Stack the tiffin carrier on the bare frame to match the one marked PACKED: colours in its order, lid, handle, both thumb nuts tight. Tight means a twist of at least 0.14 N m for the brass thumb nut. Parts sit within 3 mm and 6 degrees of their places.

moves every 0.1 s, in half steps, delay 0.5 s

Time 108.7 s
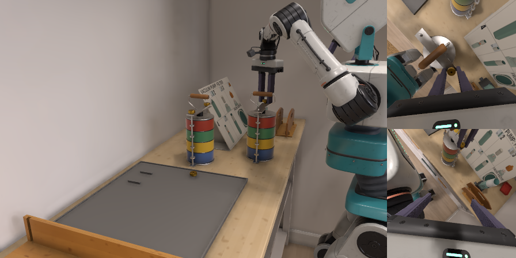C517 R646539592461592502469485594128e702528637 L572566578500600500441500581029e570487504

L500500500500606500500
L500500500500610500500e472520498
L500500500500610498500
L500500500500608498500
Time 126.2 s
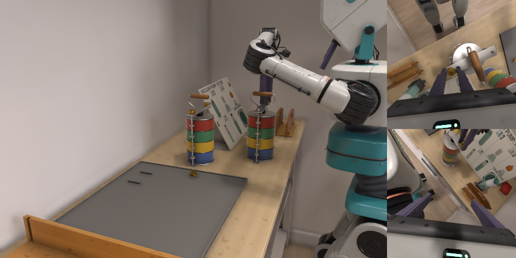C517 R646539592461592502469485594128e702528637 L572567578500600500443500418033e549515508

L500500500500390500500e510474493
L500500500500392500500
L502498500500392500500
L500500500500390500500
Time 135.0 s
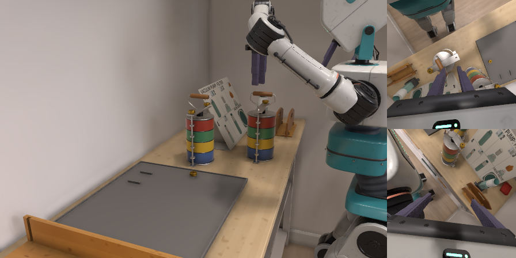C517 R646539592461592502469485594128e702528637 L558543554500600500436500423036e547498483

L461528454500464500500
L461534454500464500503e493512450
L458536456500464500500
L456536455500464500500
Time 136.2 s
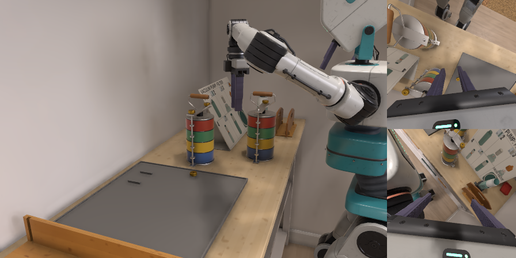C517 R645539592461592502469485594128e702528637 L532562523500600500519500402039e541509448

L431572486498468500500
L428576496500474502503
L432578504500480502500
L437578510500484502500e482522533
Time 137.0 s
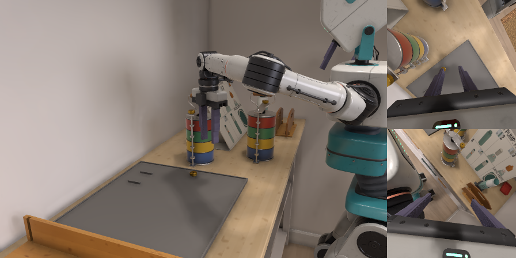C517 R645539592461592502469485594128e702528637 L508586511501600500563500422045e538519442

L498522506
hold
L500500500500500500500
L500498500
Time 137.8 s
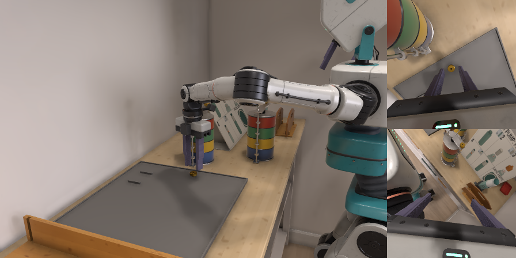C517 R646539592461592502469485594128e702528637 L496610515500600500571500429045e533527451

L498528500
L498524500
L500520500
L500512500
hold
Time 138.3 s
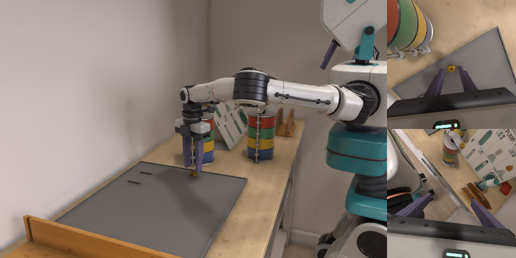C517 R646539592461592502469485594128e702528637 L496612515500600500571500429045e533528451

hold
L500500500498498500460
L500500500498498500460
L500500500500500500460
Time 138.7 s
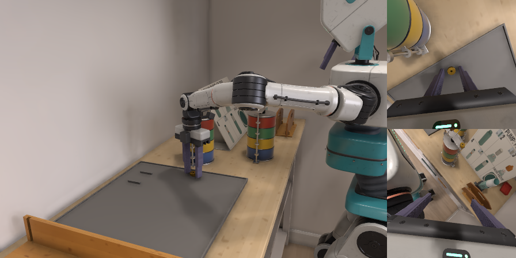C517 R646539592461592502469485594128e702528637 L495617515500600500571500429045e532531452

L500500500502500500462
hold
hold
hold
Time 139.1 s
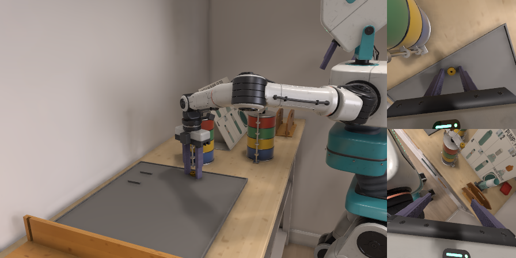C517 R646539592461592502469485594128e702528637 L495618515500600500571499430045e532531452

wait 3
L500478500
L502452500
L510432503500488500500
L520426503498476500500
L524436503498470500500e510464495
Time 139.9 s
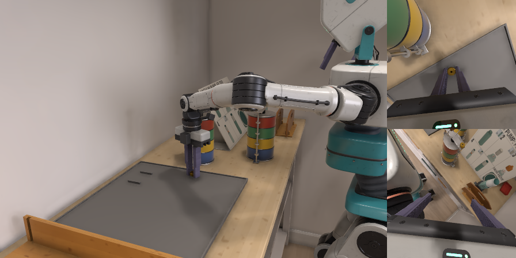C517 R646539592461592502469485594128e702528637 L495618515500600500571500430024e532531452

L528452504500466500500
L530462504500464500500
L530466504500464498500
L530466504500464498500
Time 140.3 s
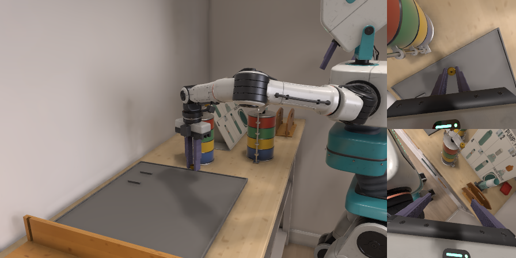C517 R645539592461592502469485594128e702528637 L496609515500600501574500433024e533528450

L530466504500464500500
L528466506500464500500
L528466506500464500500
L528468508500464500500
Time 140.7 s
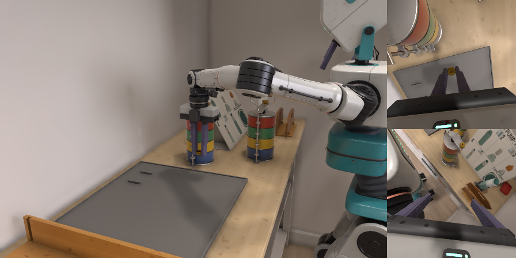C517 R646539592461592502469485594128e702528637 L502597516499600500588501453024e535521448

L528468508500464500500e508478502
L528470508500464498500e510474503
L528470508500464498500
L528472508500464500500
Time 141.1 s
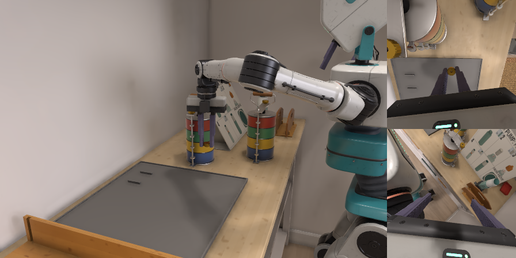C517 R646539592461592502469485594128e702528637 L509589517500600500599500483024e538517447

L527472510500464500500
L525474509500464500500
L525474509500464500500
L525474511500464500500
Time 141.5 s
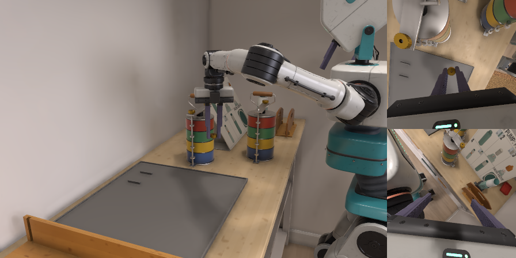C517 R646539592461592502469485594128e702528637 L515582518500600500599500511024e540512447

L527476512498464498500
L525476511498464498500
L525476511500464500500
L525476513500464500500e514474507
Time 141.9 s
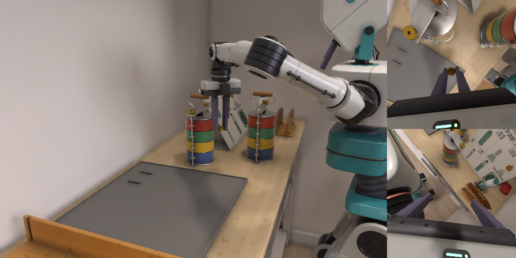C517 R646539592461592502469485594128e702528637 L521576520500600500594500534024e541509447

L525478513500464500500
L523478513500464500500
L523478511500464500500
L525478511500464500500
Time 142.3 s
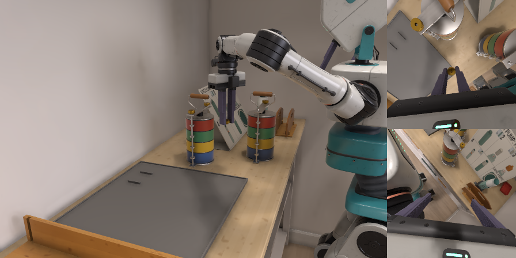C517 R646539592461592502469485594128e702528637 L527571523500600499581500559024e543505450

L525478513500464500500
L525478513500464500500
L523478513500464500500
L525478513500464500500
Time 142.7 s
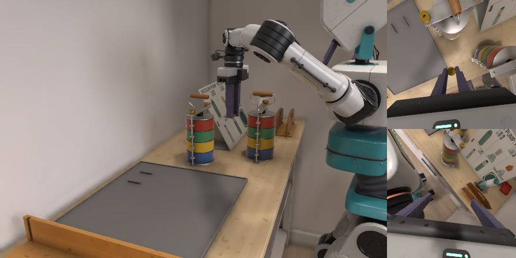C517 R646539592461592502469485594128e702528637 L532566525500600500561500579024e545499452

L525480513500464500500e521474513
L525480515500464500500
L527482518500464500500
L527484520500464500500
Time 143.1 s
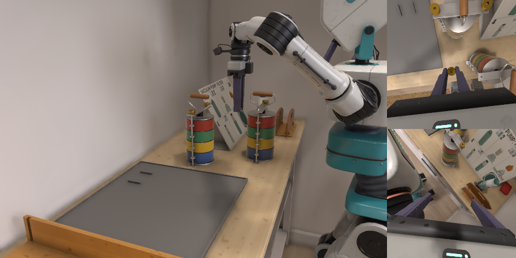C517 R646539592461592502469485594128e702528637 L538560529500600499534501594024e549494455

L527486522502464500500
L529490524502464500500
L531492526500464500500
L530494528500464500500e506494528
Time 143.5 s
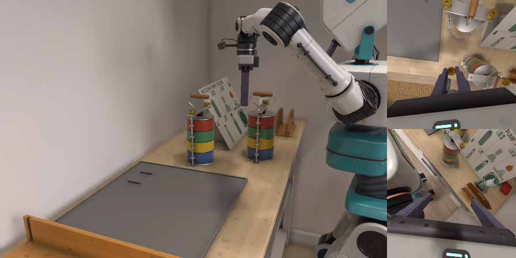C517 R646539592461592502469485594128e702528637 L544556532500600499506501600024e553489458

L530496530500466498500
L530500532500466498500
L532504534500464500500
L532516534500464500500
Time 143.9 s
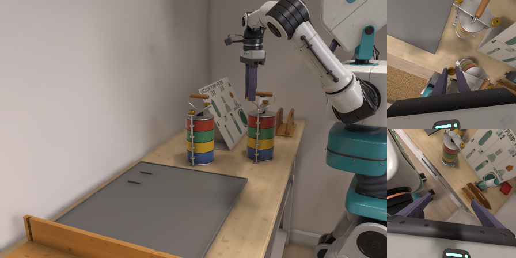C517 R645539592461592502469485594128e702528637 L550553537499600500479500598024e558484463

L528530532500468500500
L519538521502478500500
L510536509502490500500
L504522502
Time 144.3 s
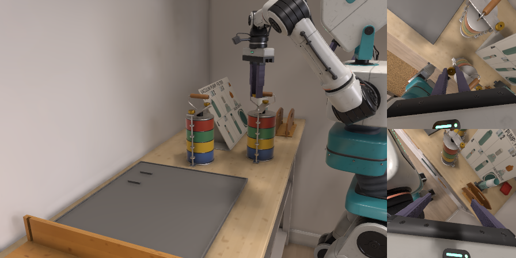C517 R645539592461592502469485594128e702528637 L557553544500600499453501588024e560482470

L500508500
hold
hold
L492500494500484500500
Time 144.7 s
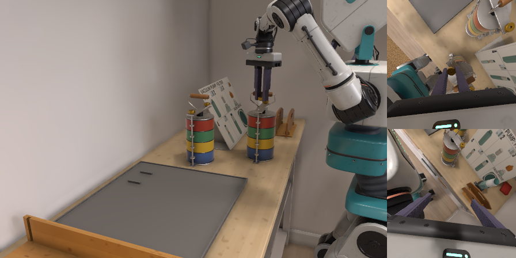C517 R646539592461592502469485594128e702528637 L562559550500600500436500577024e562481475

L485502489500470500500
L485506489500466500500
L487510489498470500500
L492512494498482500500
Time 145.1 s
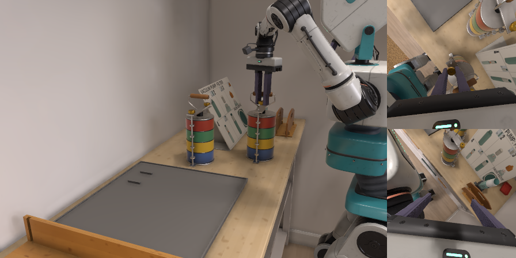C517 R646539592461592502469485594128e702528637 L562561550500600500436500577024e562482475

L498514498500494500500
L500516500
L500514500500508500500
L500508500500546500500
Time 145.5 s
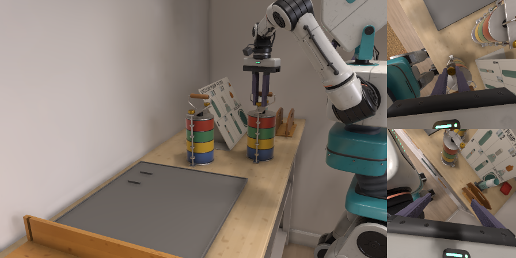C517 R646539592461592502469485594128e702528637 L559563547500600500420500560024e563481474

L500502500500586500500
L500502500500606498500
L500502500500608498500e466530494
L498502500500608500500
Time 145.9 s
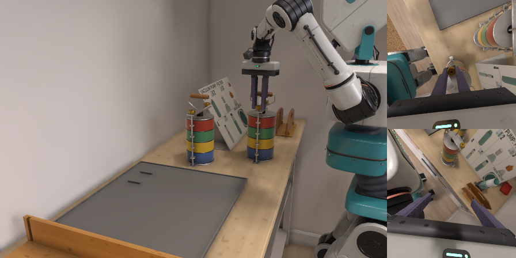C517 R646539592461592502469485594128e702528637 L559566547500600500419500558024e562481474

L498502500500610500500
L498502500500610498500
L498502500500608498500e474530500
L500502502500608500500
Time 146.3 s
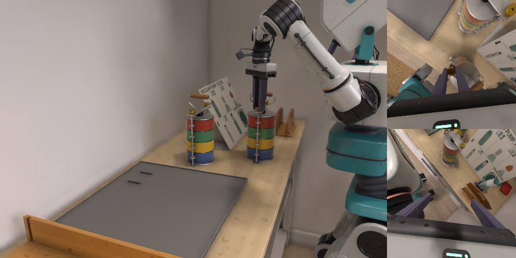C517 R645539592461592502469485594128e702528637 L559566547500600500479500598024e555487473

L500502502500610500500
L500502502500610498500
L500502502500608498500e480528501
L500500502500608498500
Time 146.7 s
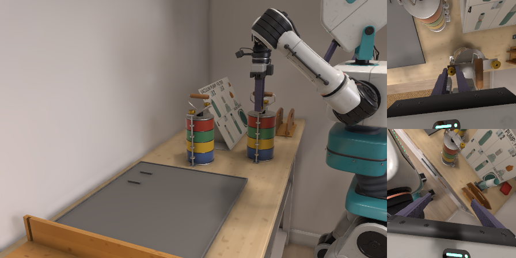C517 R646539592461592502469485594128e702528637 L559566547500600499549500587024e549493473

L500500502500608498500
L500500502500608498500e484526503
L500500502500608498500
L502500502500608498500
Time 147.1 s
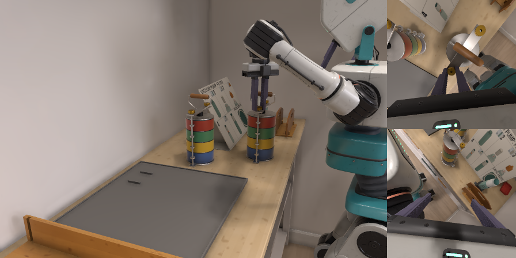C517 R645539592461592502469485594128e702528637 L559566547500600499597501522024e544499474

L502500502500608498500e488526505
L502500502500610498500
L502500500500610498500
L502500500500608498500e492522506
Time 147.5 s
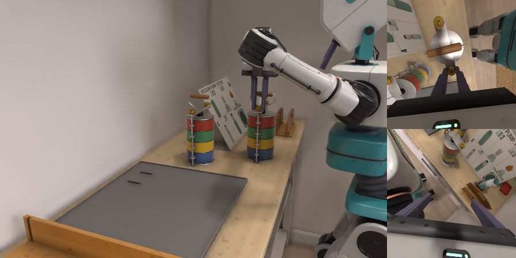C517 R646539592461592502469485594128e702528637 L559566547499600499576500436024e540506475

L502500500498608498500
L502500500498608498500
L502500500500608500500e498506504
L500500500500608500500e502492498
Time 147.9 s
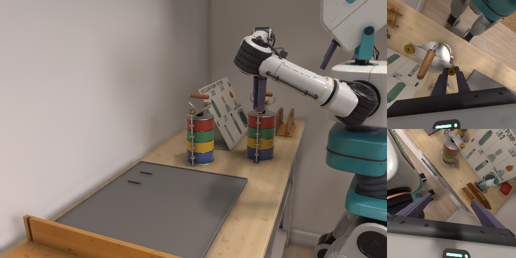C517 R645539592461592502469485594128e702528637 L559566547499600500514500401024e538511476

L500500500500602500500
L500500500500564500500
hold
hold
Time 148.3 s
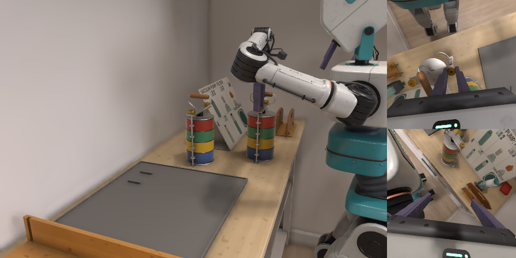C517 R645539592461592502469485594128e702528637 L559566547500600500430500429024e536516478

hold
L500500500500500500510
L500500500500500500509
hold
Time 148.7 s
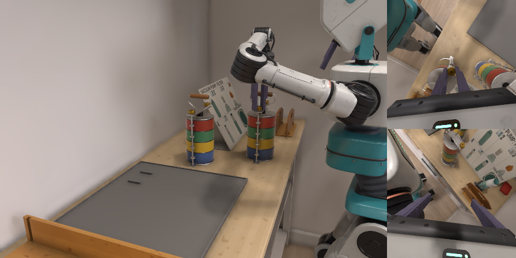C517 R645539592461592502469485594128e702528637 L559566547500600500404500470024e536517478

hold
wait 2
L500500500500476500500
L500500500500436500500
L500500500500408500500e506480492
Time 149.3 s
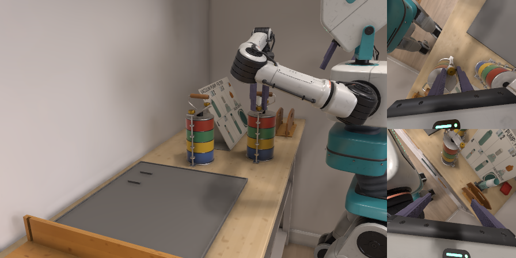C517 R646539592461592502469485594128e702528637 L559566547500600500404500470033e536517478

L500500500500400500500
L500500500500398500500e511474491
L500500500500398500500
L500500500500398500500
L500500500500398500500
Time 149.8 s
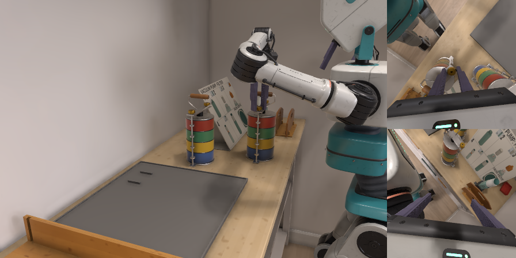C517 R645539592461592502469485594128e702528637 L559566547500600500414500450033e536516478

L500500500500398500500e512474493
L500500500500398500500
L500498500500400500500
L500500500500400502500
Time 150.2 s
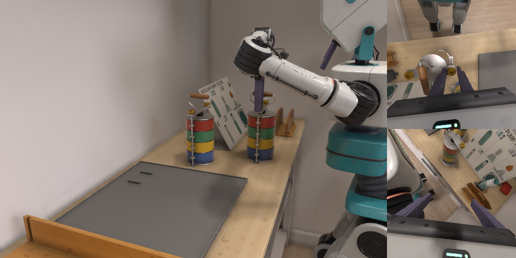C517 R646539592461592502469485594128e702528637 L559566547500600499483499402033e539510476

L500500500500398502500e516470493
L502500500500398500500
L502500500502398500500
L500500500500398502500e520472495
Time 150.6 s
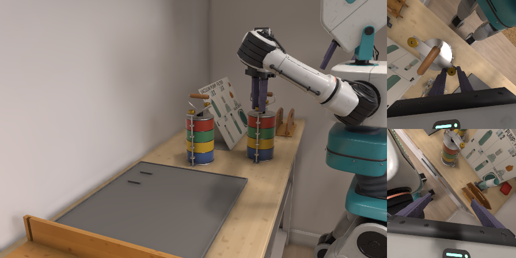C517 R646539592461592502469485594128e702528637 L559566547500600499549499413033e541505475

L498500500500398502500
L500500500500400500500
L500500500500400500500e524470497
L500500500500398500500
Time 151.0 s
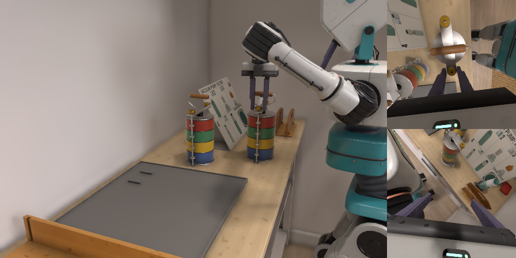C517 R646539592461592502469485594128e702528637 L559566547500600499596500472033e544500474

L500498500500398502500
L500500500500398502500
L500500500500398500500e534470502
L500500500500400500500
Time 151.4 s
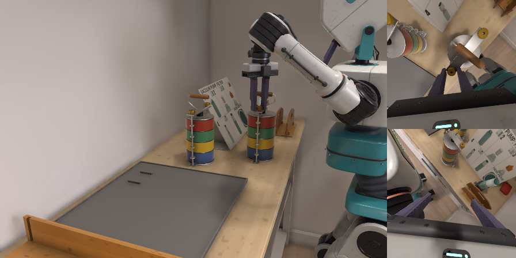C517 R646539592461592502469485594128e702528637 L559566547500600499584500555033e550492473

L500498500500400502500
L500498500500398502500e516486501
L500500500500422500500e498500500
L500502500500464500500
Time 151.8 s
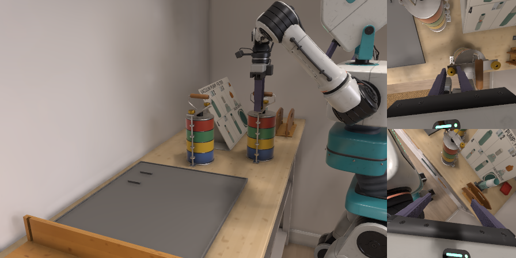C517 R646539592461592502469485594128e702528637 L559566547500600499530501595033e554488473

L500500500500490500500
hold
L500500500500502500467
hold
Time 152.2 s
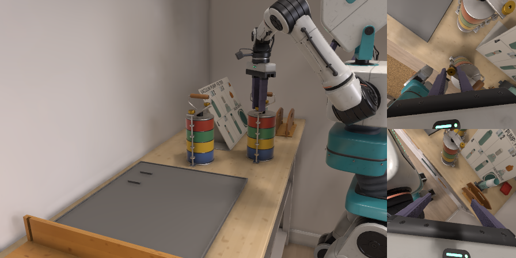C517 R646539592461592502469485594128e702528637 L559566547500600500448500585033e560483474

hold
hold
hold
hold
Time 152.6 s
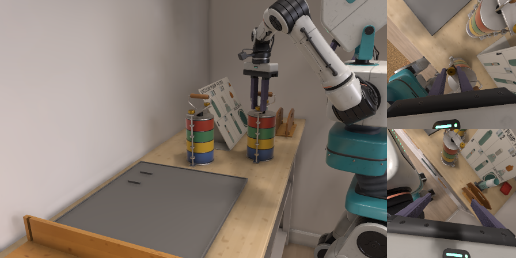C517 R646539592461592502469485594128e702528637 L559566547500600500440500580033e560483474

L500500500500522500500
L500500500500564500500
L500500500500592498500
L500500500500600498500
L500500500500602500500
